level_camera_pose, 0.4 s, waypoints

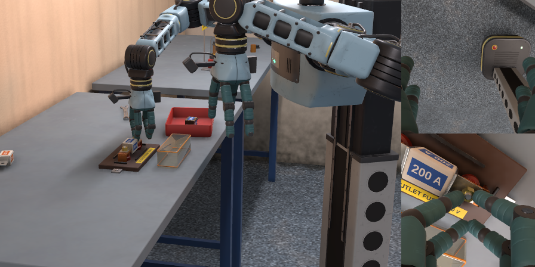R -162 564 1787, 0 100 1, -30 0 95, 8, tips 19 -11 130, 19 13 130, -19 6 129, -19 -6 128. L 57 360 1235, 0 100 0, -24 0 97, 112, tips 19 66 131, 19 -66 131, -19 -66 131, -19 66 131. Base. Camera 1466, 0 30 95, 100 0 0
R460641697500600501470500595008t500500500i500500500m500500500r500500500 L514590559500600500476500597112t500500500i500500500m500500500r500500500 B500500500

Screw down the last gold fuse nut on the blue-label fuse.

R460641696500600500474500597000t500508497i500486494m500491496r500509496
